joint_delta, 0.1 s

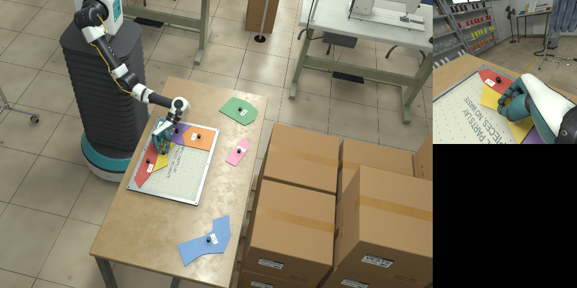R joints 33 17 58 -41 -101 157, 471 -553 27, 31 -66 -69, -91 -40 -2, 4, tips 15 31 124, 16 57 126, 7 44 69, -10 40 62, -20 38 55. Torso joints 366. Base. Camera 845 -1616 1517, -8 62 -78, 97 22 8

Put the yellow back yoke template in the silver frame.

R501501501500499499496t500504499i501497499m500500500r500500500l500500500 B500500500
